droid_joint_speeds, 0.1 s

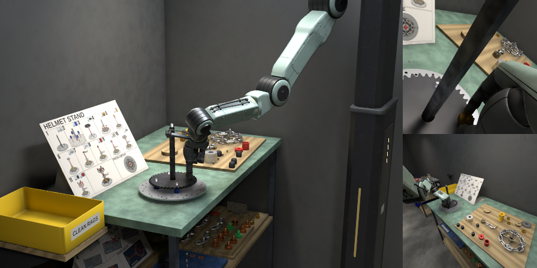R joints -69 37 50 -34 -109 128, 400 476 67, 10 1 -100, 46 -89 4, 8, tips 19 37 148, 21 75 150, 8 54 76, -13 52 67. Torso joints 777. Camera -607 2163 763, 47 -84 -27, -87 -49 0

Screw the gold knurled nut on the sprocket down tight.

[0.08, 0.44, -0.85, 0.35, 0.00, 0.89, 1.00, 0.001, -0.010, 0.005, 0.000, 0.000, 0.000, 0.000, 0.000, 0.000, 0.000, 0.000, 0.000, 0.001]
